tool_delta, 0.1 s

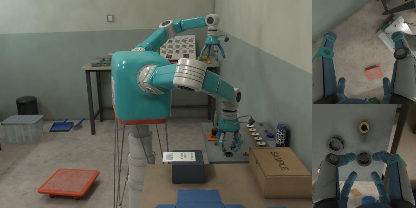R 274 547 1239, 0 100 0, -73 0 -69, 47, tips 0 -30 123, 31 0 123, 0 30 123, -30 0 123. L 323 288 1961, 0 100 0, 19 0 -98, 126, tips 0 73 123, 73 0 123, 0 -73 123, -73 0 123. Base. Camera 583, -1 28 96, 100 4 0

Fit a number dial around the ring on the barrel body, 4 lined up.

R500500504500500500499t500501500i499500500m500500500r500500500 L500500500 B500500500
